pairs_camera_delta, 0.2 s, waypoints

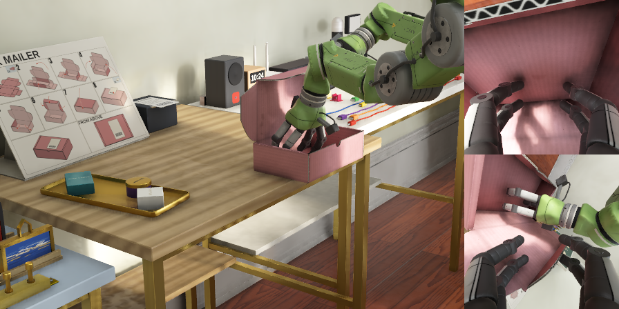R 204 -181 1739, -70 61 -38, 8 -47 -88, 55, tips 18 -35 146, 18 35 147, -18 36 147, -18 -31 146. L 146 0 1724, -22 80 55, -77 21 -60, 61, tips 17 41 146, 18 -35 145, -18 -39 146, -18 39 146. Base. Camera 1316, -3 -96 -29

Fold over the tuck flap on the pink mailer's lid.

R: position x=-2 y=+24 z=+9 rotation rx=-0.4 ry=-0.3 rz=-0.7 grip=+1 thumb thumb_x=+0 thumb_y=+0 thumb_z=+0 index index_x=+0 index_y=+0 index_z=+0 middle middle_x=+0 middle_y=-2 middle_z=+0 ring ring_x=+0 ring_y=-8 ring_z=+1 | L: position x=+2 y=+19 z=+1 rotation rx=-0.5 ry=+0.3 rz=-0.3 grip=+1 thumb thumb_x=+1 thumb_y=-3 thumb_z=+0 index index_x=+0 index_y=-3 index_z=+2 middle middle_x=+0 middle_y=+0 middle_z=+0 ring ring_x=+0 ring_y=+0 ring_z=+0 | base forward=+0 left=+0 turn_left=+0.0
